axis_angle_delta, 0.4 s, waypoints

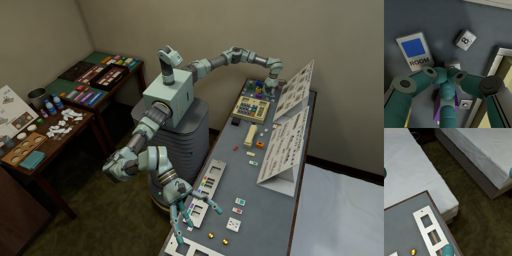R 485 -682 437, 76 -43 -49, -64 -63 -44, 142, tips 0 -82 147, 71 41 147, -71 41 147. L 506 541 35, -4 -8 -100, 64 -77 4, 0, tips 0 6 147, 7 -5 147, -7 -5 147. Base. Camera 640 -960 1182, -32 62 -71, 91 41 -6

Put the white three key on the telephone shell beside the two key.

right position: 0.0 0.0 0.0; thumb: 0.0 0.0 0.0; middle: 0.0 0.0 0.0
left position: 0.3 -0.9 -1.0; rotation: -0.25 -0.97 0.08 0.1; thumb: 0.0 -0.3 -0.2; index: -0.5 0.3 -0.3; middle: 0.4 0.2 -0.2
base: 0.0 0.0 0.0
